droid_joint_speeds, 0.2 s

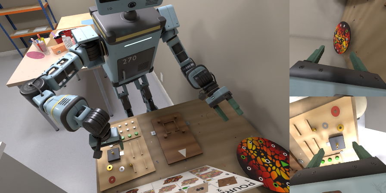R joints 101 61 -85 98 -96 86 -126, 500 -370 71, 0 0 -100, -29 -96 0, 90. L joints 60 11 -30 95 -5 -66 -56, 692 146 142, 91 -1 -41, -41 0 -91, 82. Torso joints 447. Base. Camera 873 -361 685, -65 33 -69, 51 85 -8

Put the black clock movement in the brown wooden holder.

[0.01, -0.01, -0.09, -0.03, 0.00, -0.08, -0.01, 0.18, -0.01, 0.00, 0.00, -0.02, 0.00, 0.02, 0.00, 0.28, 0.002, 0.000, 0.000, 0.00]
